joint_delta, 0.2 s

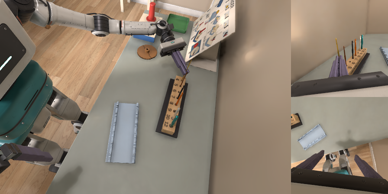R joints 118 67 -84 137 -60 97 -75, 280 -221 254, 4 9 -99, -52 -85 -10, 128. L joints 43 38 -16 48 -67 68 96, 673 319 123, 59 -77 -24, -79 -61 0, 3. Torso joints 344. Base. Camera 542 -174 678, -4 49 -87, 98 20 7

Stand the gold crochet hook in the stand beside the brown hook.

L501496500491501501491497 B500500500
